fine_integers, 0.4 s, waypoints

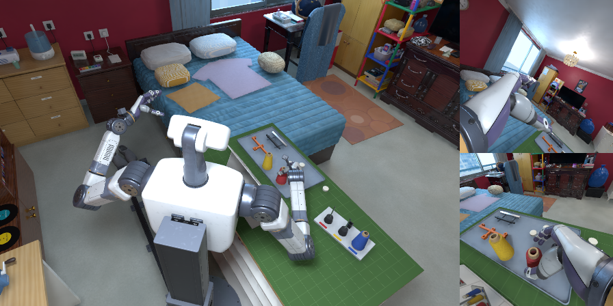R 580 -307 107, 40 50 -77, 78 -62 0, 64, tips 15 7 125, 24 86 126, 6 85 125, -10 40 66, -21 39 59. L 523 319 464, 47 -87 -16, -83 -37 -42, 96, tips 15 12 123, 21 -106 124, 4 -106 125, -13 -107 122, -28 -104 102. Base. Camera -508 -208 1276, 69 13 -71, 21 -98 3
58015,-30692,10747,-24308,-11770,-8824,6391,1514,688,12464,2375,8626,12553,636,8533,12536,-975,4012,6610,-2139,3872,5945,52323,31875,46384,15513,-14644,17187,9600,1500,1196,12309,2112,-10563,12425,397,-10617,12531,-1256,-10692,12153,-2815,-10436,10223,0,0,0

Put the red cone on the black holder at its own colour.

58036,-30713,8370,-24315,-11764,-8840,5175,1516,1226,12465,2373,7840,12552,643,7693,12539,-983,4077,6533,-2135,3907,5949,52315,31864,46396,15512,-14646,17188,9600,1500,1195,12310,2112,-10562,12425,397,-10616,12531,-1257,-10692,12153,-2815,-10435,10223,9,11,-2
